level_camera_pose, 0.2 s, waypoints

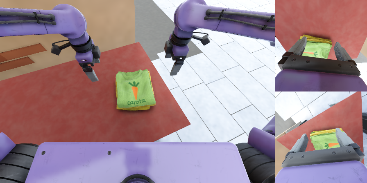R 153 396 355, 0 100 0, 9 0 -100, 94. L -189 397 324, 0 100 0, -9 0 100, 94. Base. Head 0 62. Camera 618, 0 88 47, 100 0 0
R538599339500600500509500400094 L453599331500600500491500600094 B500500500 E500500

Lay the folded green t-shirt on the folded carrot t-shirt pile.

done
